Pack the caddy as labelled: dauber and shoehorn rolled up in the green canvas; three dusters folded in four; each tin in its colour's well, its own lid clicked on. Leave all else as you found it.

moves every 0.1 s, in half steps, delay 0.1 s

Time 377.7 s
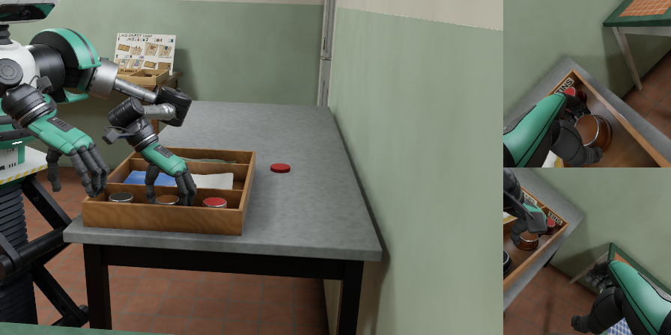C519 R426588468500600500600500491063t515508625i521586626m503586625r488586622l473588609e332546420 L459615515500600500404500526060t515492624i521417626m503417625r487421621l473418610e447578607

hold
hold
Lm501500500
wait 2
L500490500
L500480500
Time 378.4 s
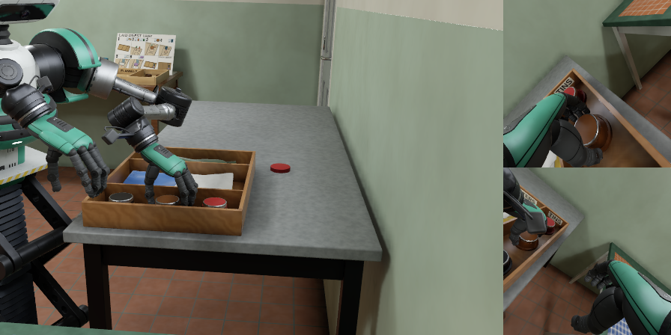C519 R426588468500600500600500491063t515508625i521586626m503586625r488586622l473588609e332546420 L459615516500600500404500526062t514492624i521415626m504415625r487414621l473412610e447578607

L500470500
L500464500
L501458504
L504460509
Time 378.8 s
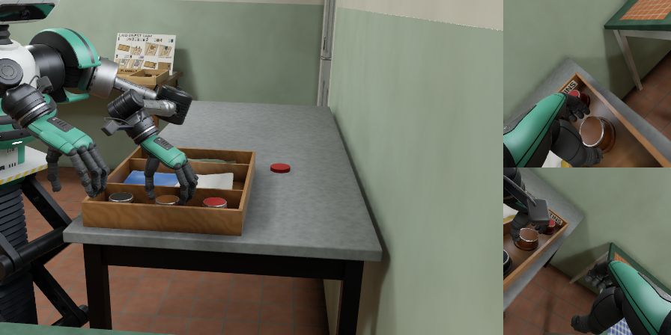C519 R426588468500600500600500491063t515508625i521586626m503586625r488586622l473588609e332546420 L459609516500600500404500526062t514492624i521415626m504415625r487414621l473412610e448576607

L507464517
L508466519
L508472519
L506482513
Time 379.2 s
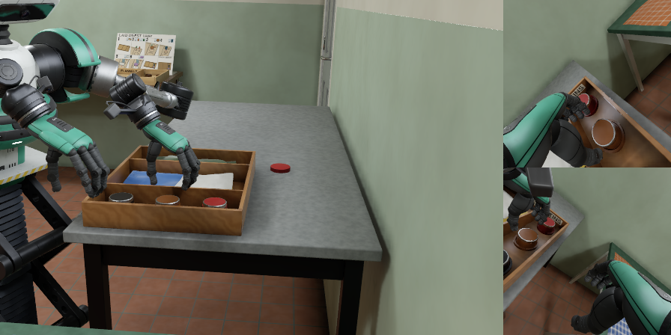C519 R426588468500600500600500491063t515508625i521586626m503586625r488586622l473588609e332546420 L461600519500600500404500526062t514492624i521415626m504415625r487414621l473412610e449573609

L503490508
hold
hold
hold
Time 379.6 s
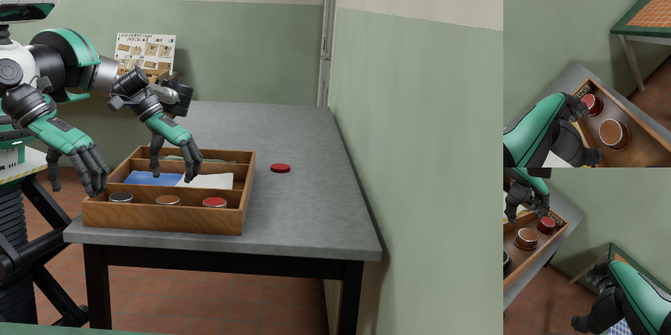C519 R426588468500600500600500491063t515508625i521586626m503586625r488586622l473588609e332546420 L461599520500600500404500526062t514492624i521415626m504415625r487414621l473412610e449573610

L509498513t501505500i500494500m500494500r500494500l499495498
L522494528t501506500i500493500m500493500r500493500l499494498
L534492545500502500500r500494500e490480551
L540490557500504500500t500503500
